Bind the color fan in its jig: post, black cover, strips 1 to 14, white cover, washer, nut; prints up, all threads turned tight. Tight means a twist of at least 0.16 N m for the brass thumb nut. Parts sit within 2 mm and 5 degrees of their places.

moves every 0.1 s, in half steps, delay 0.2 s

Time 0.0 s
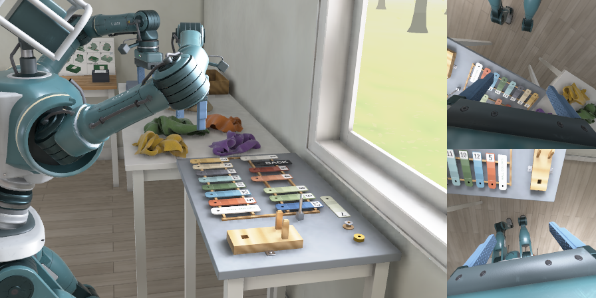C519 R477583548500600501550501414110e478542474 L440582620499600500450500587110e378539659

hold
R500494500 L500496500
R500482500e500482500 L500482500e500482500
R500466500e500464500 L500464500e500464500
R500452500e500454500 L500452500e500454500
R500446500e499454502 L500446500e501454498
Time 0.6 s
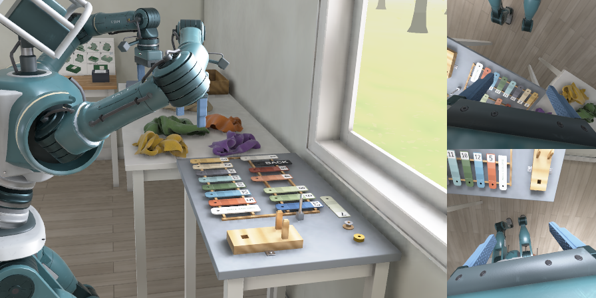C519 R477579548500600501550501414110e478538475 L440578620499600500450500587110e378535659

R500450500e499456502 L500450500e501456498
R500458500e500458500 L500458500e500458500
R500460500e500458500 L500460500e500458500
R500466500e501460498 L500466500e499460502
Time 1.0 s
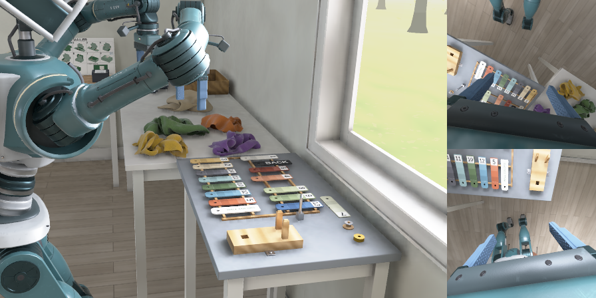C519 R477568548500600501550501414110e477529475 L440567620499600500450499587110e378526659

R500480500e501468498 L500478500e499468502
R500494500e501486498
hold
hold
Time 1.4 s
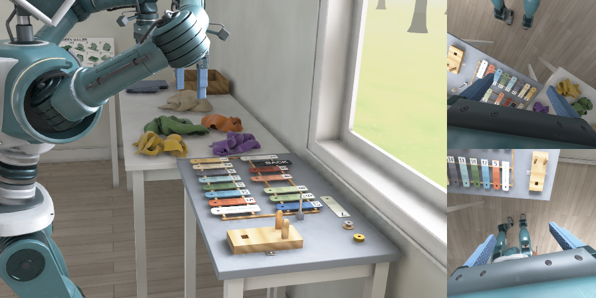C519 R477563548500600501550501414110e478522474 L440562620499600500450500587110e378519659

hold
hold
B501500498
B502500492
B505500483
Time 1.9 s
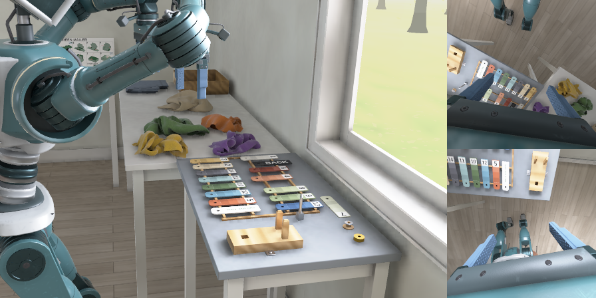C519 R477563548500600501550501414110e477523474 L440562620499600500450500587110e378519659

B508500473
B511499464
B514499455
B516499448
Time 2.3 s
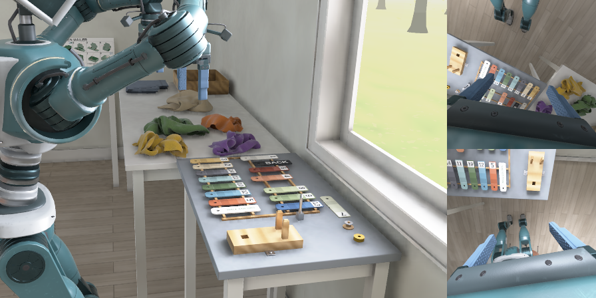C519 R479563543500600501545501411110e475523468 L447562617499600500455500590110e389519660

B518499441
B520498435
B522498428
B523498424
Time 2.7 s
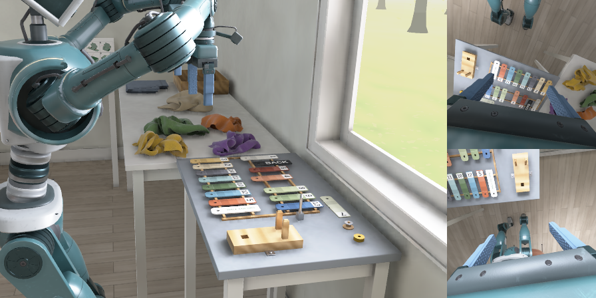C519 R485563529500600501530501405110e468523455 L464562607499600500470500596110e416519658

B524498421
B525498419
B525498418
B525497417
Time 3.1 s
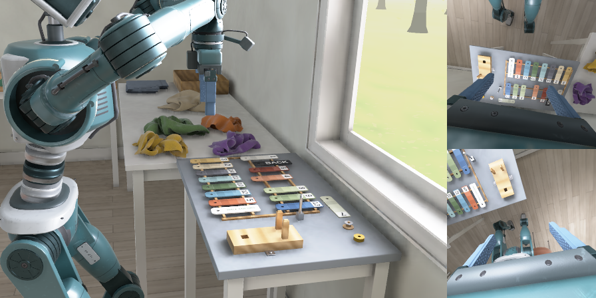C519 R489563508500600501508501400110e455523439 L487562588499600500493499600110e452519649

B525497418
B525497419
B523498422
B522498426
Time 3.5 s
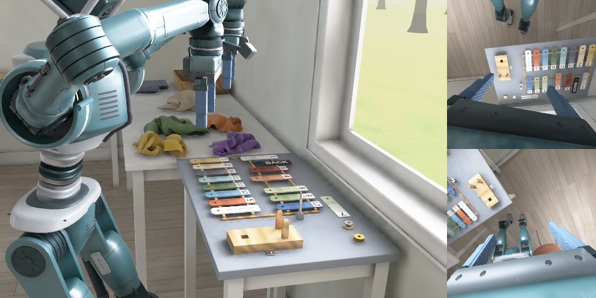C519 R487563484501600501483501401110e438523426 L505562563499600501517499598110e486519630

B521499431
B519499437
B517499444
B515499452
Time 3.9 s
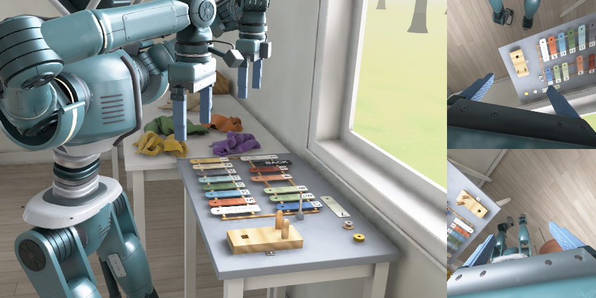C519 R481563465501600501462501407110e422523419 L515562538500600501538499592110e511519609

B512499460
B509499468
B507500477
B505500487
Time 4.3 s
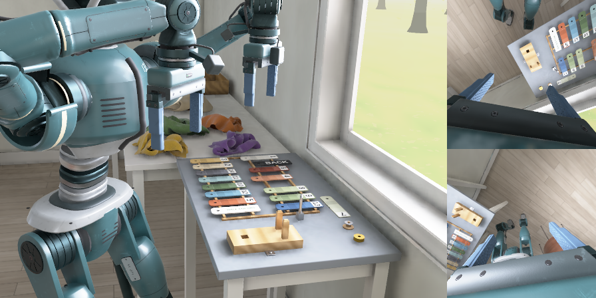C519 R476563453501600501450501413110e411523416 L519562521500600501550499586110e523519593

hold
hold
hold
hold
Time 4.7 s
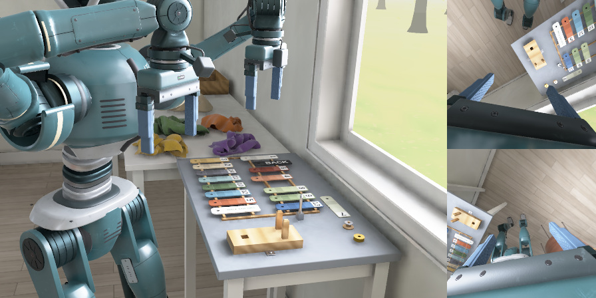C519 R474563451501600501447501415110e409523415 L520562517500600501553499585110e525519590

hold
L507510508500500500460
L513520521500494500460
L523538536500474500460
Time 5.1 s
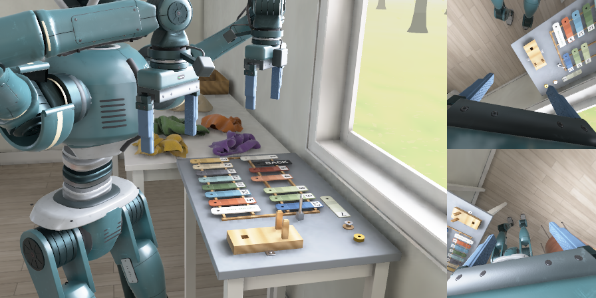C519 R474563451501600501447501415110e409523416 L520562517500600501553500585110e525520591

L530554544500452500460
L528556543500436500460
L523546536500428500460e495514541
L519540531500426500461e494510536
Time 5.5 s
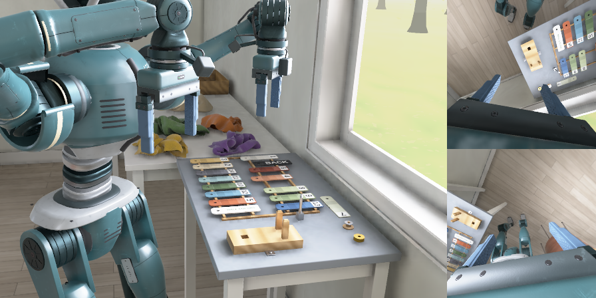C519 R474563451501600501447501415110e409523416 L525571525500600501531499595075e526525600

L519538531500426500500e495512534
L521540532500426500500e495514534
L524540532500426500500
L521540532500426500500
